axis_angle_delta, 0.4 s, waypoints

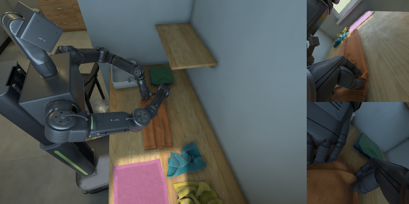R 578 103 15, 0 0 -100, 36 93 0, 8, tips 13 24 105, 17 44 106, 4 47 106, -11 45 103, -23 48 92. L 455 126 15, 0 -1 -100, -11 99 -1, 5, tips 12 -28 105, 18 -46 106, 4 -46 105, -11 -45 103, -23 -50 92. Base. Camera 288 -561 864, 21 59 -78, 95 -32 2

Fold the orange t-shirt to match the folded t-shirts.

right position: -0.2 -0.4 -0.4; rotation: 0.78 0.62 -0.11 0.2; gripper: 0.0; thumb: 0.0 0.2 -0.1; index: 0.0 -0.5 -0.2; middle: 0.0 -0.8 -0.1; ring: 0.0 -0.7 0.0; little: 0.0 -0.8 0.0
left position: 0.1 -0.4 -0.4; rotation: 0.83 0.51 0.21 0.2; gripper: 0.0; thumb: 0.1 -0.3 -0.1; index: -0.1 0.3 -0.1; middle: 0.0 0.8 0.0; ring: 0.0 0.6 -0.1; little: 0.0 1.0 0.0
base: 0.0 0.0 0.0
